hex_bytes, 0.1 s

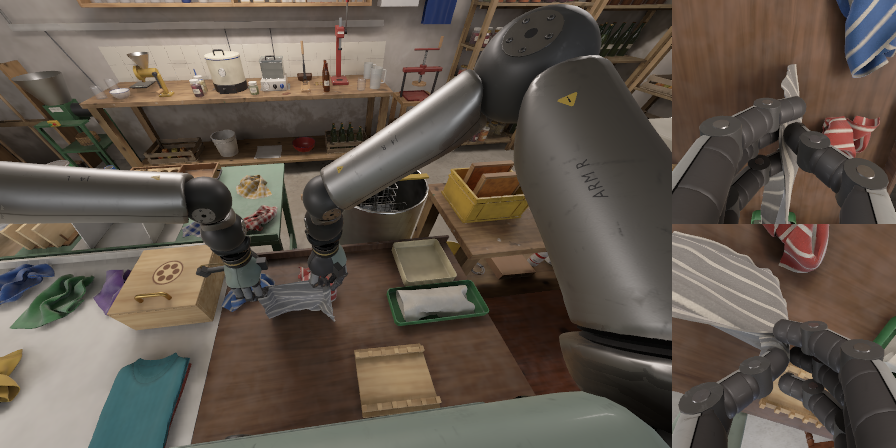R -22 549 305, 1 100 0, 81 0 59, 0, tips 0 -6 143, 23 2 144, 0 11 148, -23 1 144. L -210 548 278, 0 100 -1, -11 1 99, 0, tips 0 9 146, 23 5 144, 0 -9 148, -23 1 145. Base. Camera 778, 0 73 69, 100 0 0

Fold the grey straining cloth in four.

7C57E286E800800800FFF8008008008007F18008008008008008008007FE7BC86F800800800FF7800800800800800800800800800800800800800800800
